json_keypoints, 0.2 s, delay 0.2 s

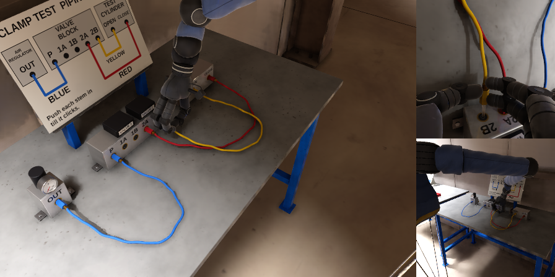R 837 -175 40, 2 41 -91, 4 91 41, 4, tips 0 -16 159, 15 8 162, -15 12 161. Base. Camera 311 398 807, 38 -57 -73, -83 -55 -1
{"arm": {"points": [834.6, -224.3, 149.6, 836.3, -186.3, 35.2, 837.2, -164.7, 44.8], "thumb": [0.0, -16.0, 159.0], "index": [15.2, 8.3, 161.9], "middle": [-15.2, 12.1, 161.0]}, "base": [0.0, 0.0, 0.000]}

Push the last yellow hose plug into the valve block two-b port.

{"arm": {"points": [851.6, -225.0, 151.2, 853.5, -185.4, 37.5, 854.3, -167.2, 45.6], "thumb": [0.0, 2.8, 146.9], "index": [15.2, -8.7, 150.6], "middle": [-15.2, -3.9, 151.7]}}
